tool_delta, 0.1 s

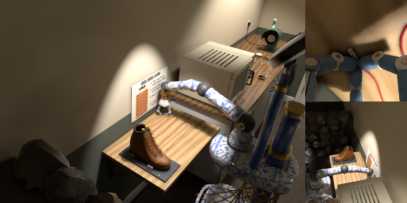R 146 1238 1735, 1 100 1, -11 1 -99, 5, tips 0 -8 133, 11 7 133, -9 5 133. Base. Camera 2038, 3 54 84, 100 -5 0

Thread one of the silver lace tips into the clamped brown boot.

R500501501500500500495t500502497i495496496m504498498 B500500500
